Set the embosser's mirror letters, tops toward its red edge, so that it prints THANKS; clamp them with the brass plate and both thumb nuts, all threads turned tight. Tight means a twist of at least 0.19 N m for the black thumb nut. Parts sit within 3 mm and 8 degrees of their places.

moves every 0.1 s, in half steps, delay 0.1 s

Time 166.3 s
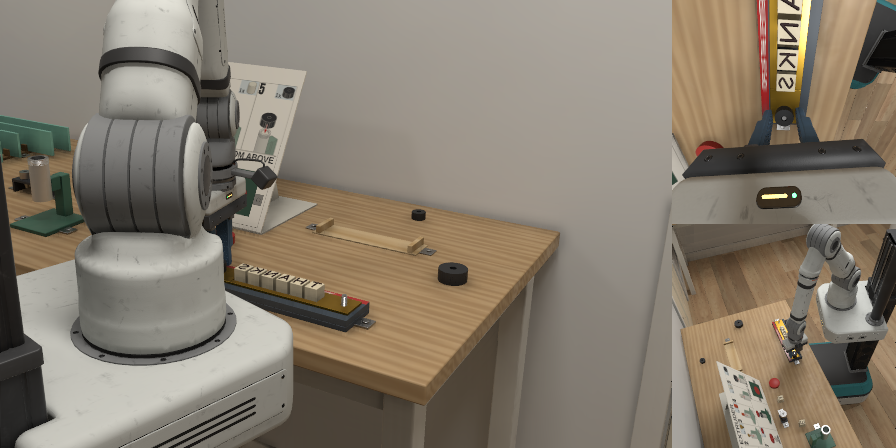C520 R459620529501600500473500404033e458474495

R501500498500370500500
R501500498500370500500
R500500500500370500500
R500500500499370502500
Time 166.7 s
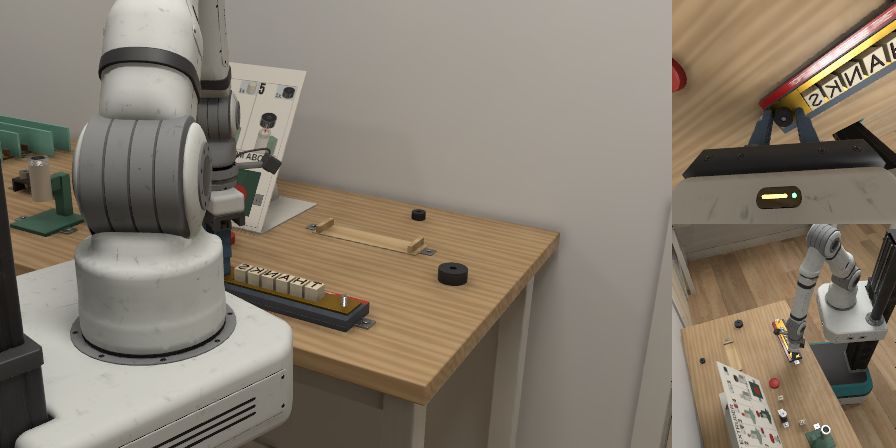C520 R459620529500600500559500419033e458474495

R500498500499370502500
R500498500500370500500
R500500500500370500500
R500500500500368500500
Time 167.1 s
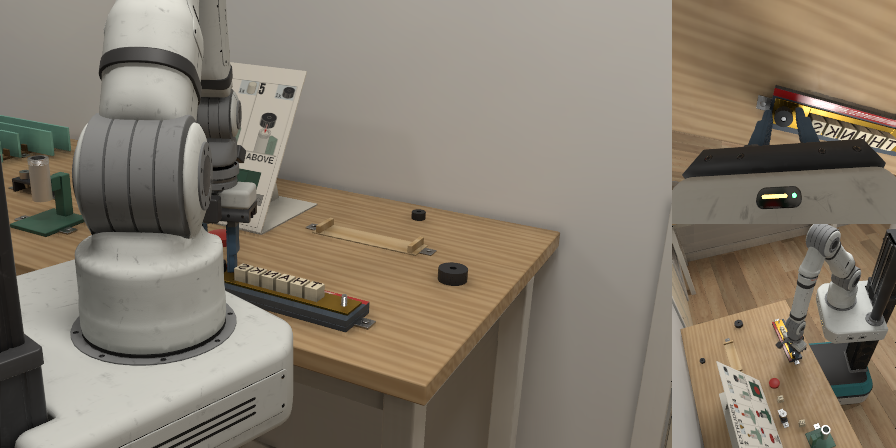C520 R459620529500600500600500495033e458474495

R500500500500368500500
R500500500500370500500
R501500498500370500500
R500500500500370500500
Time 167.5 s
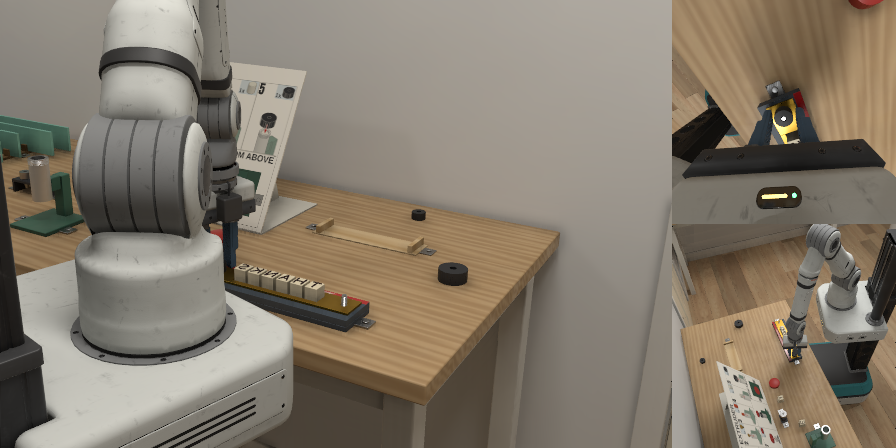C520 R459620529500600500566500576033e458474495

R500500500500370500500
R500500500500370500500
R500500500500370500500
R500498500500370500500
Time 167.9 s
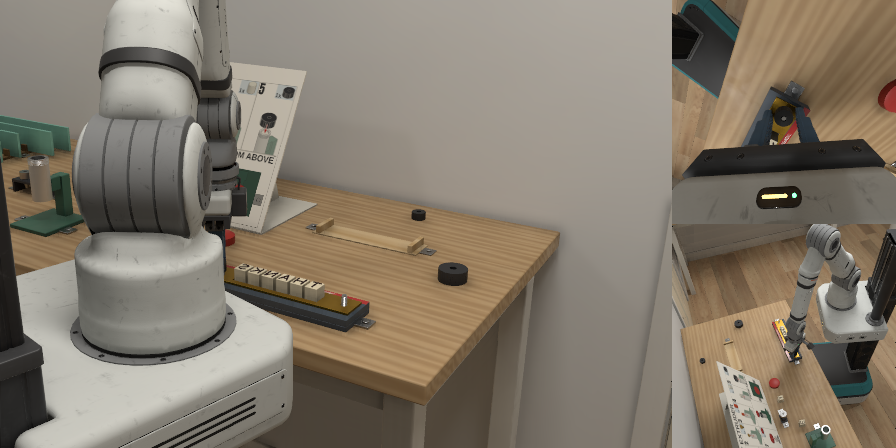C520 R459620529500600500493500600033e458474495

R500498500500370500500
R500500500500370500500
R500500500500378500467
R500500500500420500500
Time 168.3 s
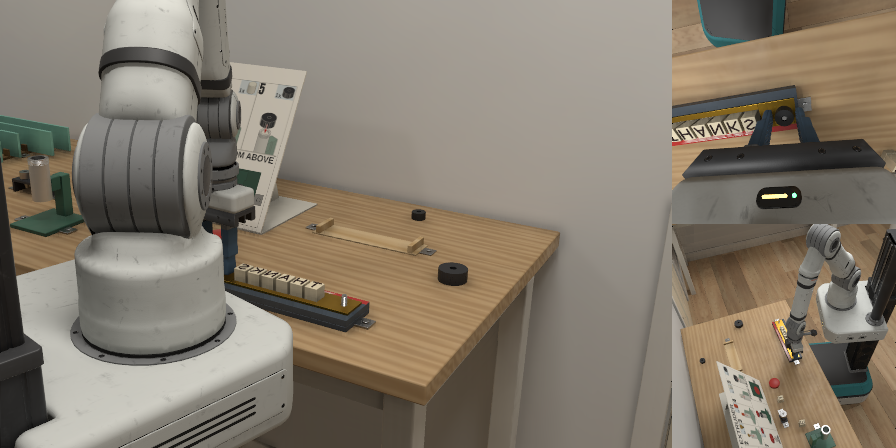C520 R459620529500600500412500547033e458474495

R500500500500466500500
hold
hold
hold
R500500500500550500500
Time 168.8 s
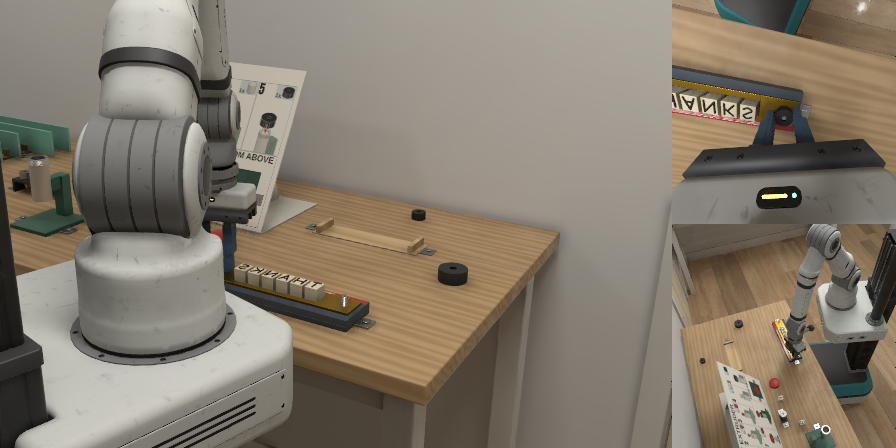C520 R459620529500600500403500524025e458474495

R501500498500600500500
R501500498500628500500
R500500500500630500500
R500500500500630500500
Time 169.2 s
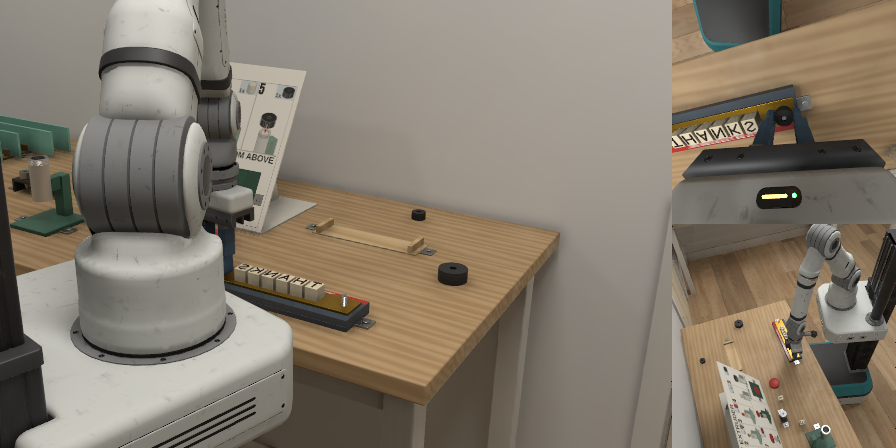C520 R459620529500600500429500570025e458474495

R500500500500630500500
R500500500500630500500
R500500500500632500500
R500500500500632500500
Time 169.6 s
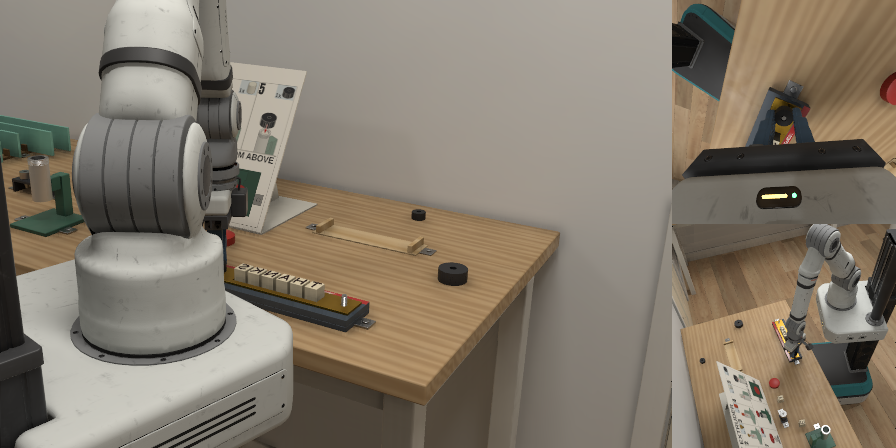C520 R459620529500600500499500600025e458474495

R500500500501630498500
R500500500501630498500
R502500501500630500500
R502500501500630500500
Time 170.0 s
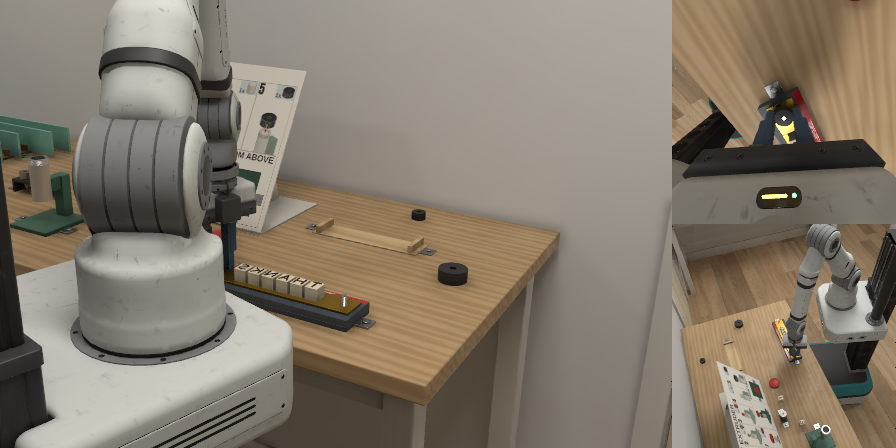C520 R459620528500600500585500553025e458474495

R502500501500630500500
R502500501500630500500
R502500501500630500500
R502500501498630499500
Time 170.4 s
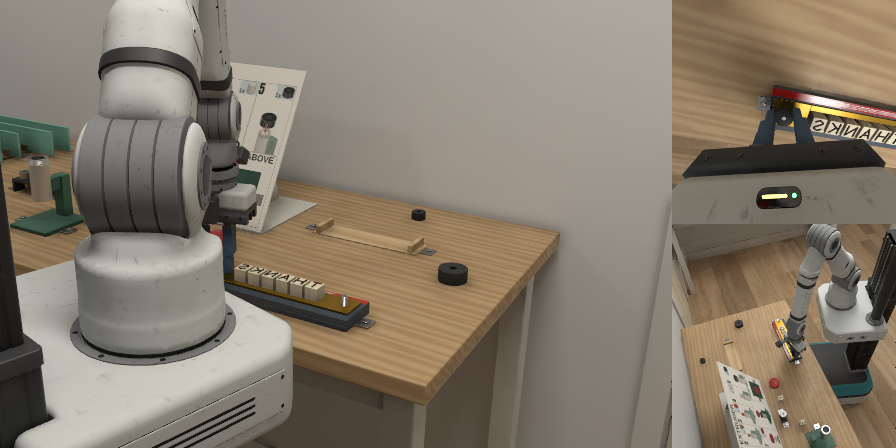C520 R459620528500600500597500477025e458474495

R502500501498630499500
R502500501500630497500
R502500501500630497500
R502500501501630498500
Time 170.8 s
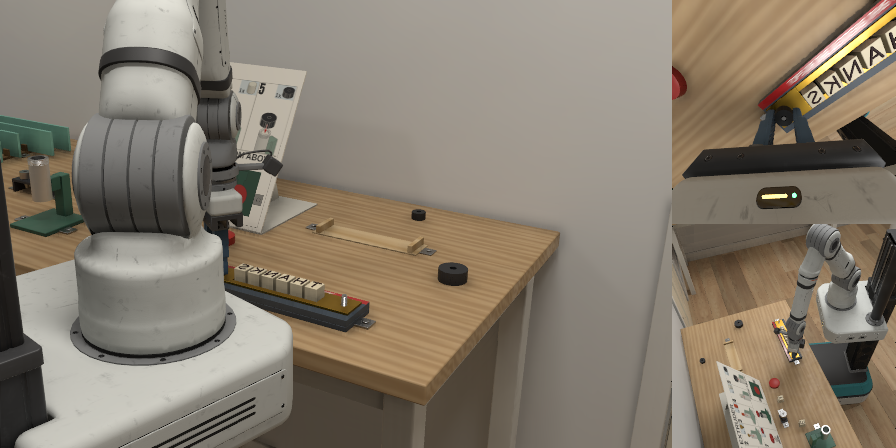C520 R459620529500600500533500405025e458475496

R502500501500630500500
R502500501500630500500
R503500500500630500500
R503500500500632500500
